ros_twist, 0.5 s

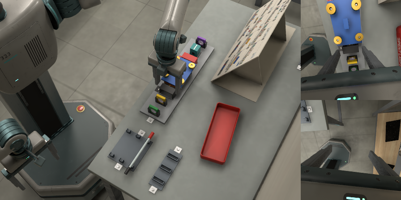R 437 -221 1023, 0 0 -100, 0 -100 0, 128. L 491 326 952, 0 0 -100, 98 22 0, 76. Base. Camera 1054 -260 2198, -39 34 -86, 72 69 -5

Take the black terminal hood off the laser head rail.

right_twist: {linear: {x: -0.002, y: -0.001, z: 0.001}, angular: {x: 0.00, y: 0.00, z: 0.00}}
right_gripper: {position: 0.128}
left_twist: {linear: {x: 0.000, y: 0.001, z: 0.000}, angular: {x: -0.01, y: -0.01, z: -0.01}}
left_gripper: {position: 0.076}
cmd_vel: {linear: {x: 0.000, y: 0.000}, angular: {z: 0.000}}
